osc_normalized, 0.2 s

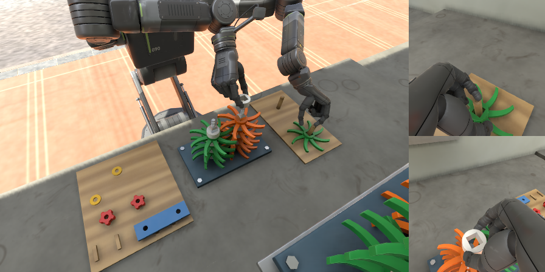R 572 68 227, 38 33 -87, 66 -75 0, 21, tips 15 23 124, 15 71 125, 6 45 63, -10 43 56, -22 41 51. L 664 320 76, 43 -29 -85, -59 -81 -2, 24, tips 15 -13 124, 18 -61 121, 6 -44 74, -10 -40 66, -21 -39 59. Base. Camera 905 -222 626, -54 26 -80, 46 89 -1

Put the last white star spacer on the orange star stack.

[0.000, 0.004, -0.001, 0.002, -0.003, 0.000, 0.88, 0.000, 0.000, 0.000, 0.000, 0.000, 0.000, 0.000, 0.000, 0.000, 0.000, 0.000, 0.000, 0.000, 0.000, 0.000, 0.003, -0.003, -0.001, 0.001, 0.001, 0.004, 0.23, 0.000, 0.000, 0.000, -0.009, -0.040, 0.001, 0.000, 0.000, 0.000, 0.000, 0.000, 0.000, 0.000, 0.000, 0.000, 0.000, 0.000, 0.000]
